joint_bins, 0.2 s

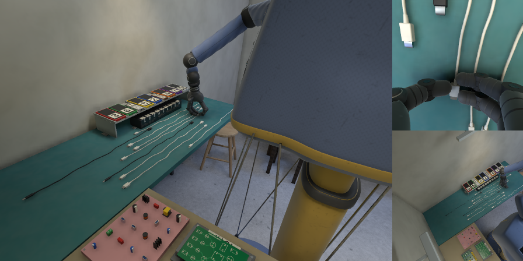R joints 85 57 -122 103 -65 -12 138, 597 -482 6, -11 -14 -98, 99 -4 -10, 7, tips 0 -21 159, 15 7 161, -15 11 160. Torso joints 852. Base. Camera -7 686 629, 40 -77 -49, -87 -49 5

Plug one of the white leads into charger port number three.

128 128 128 128 128 128 128 0 128 132 127 128 129 127 128 125 126 128 128 128 128
